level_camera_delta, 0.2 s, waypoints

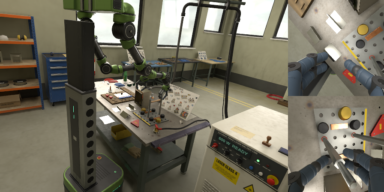R 251 657 1679, -23 96 -17, -77 -29 -57, 26, tips 0 -22 145, 12 21 147, -12 21 146. L 16 582 1688, -29 96 6, 94 29 -19, 30, tips 0 24 146, 12 -23 147, -12 -23 147. Base. Camera 1617, 4 36 93, 100 -10 0

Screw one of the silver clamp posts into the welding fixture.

R500499499500500500500t500500500i500501500m500501500 L500500500500500500501t500500500i500500500m500501499 B500500500
